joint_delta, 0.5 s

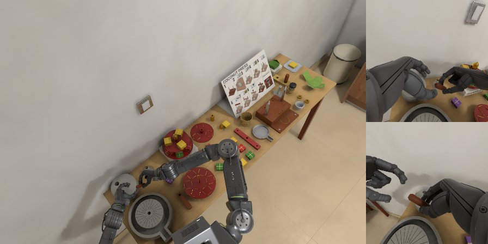R joints 104 43 -111 111 52 -27 114, 553 -15 1011, 1 75 -67, 100 -1 0, 11, tips 12 25 104, 20 48 106, 5 49 105, -8 36 47, -18 35 42. L joints 64 43 -52 117 55 -60 85, 544 44 1062, 9 -73 -68, -100 -6 -6, 42, tips 13 -12 104, 20 -67 105, 5 -67 105, -8 -34 56, -18 -33 50. Torso joints 680. Base. Camera -59 49 2257, 49 -31 -81, -65 -75 -11

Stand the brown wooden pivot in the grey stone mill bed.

R499501499500500501499489t501514496i498493497m500495498r500500500l500500500 L495482489492476499506501t500500500i500500500m500500500r500500500l500500501 B500500500
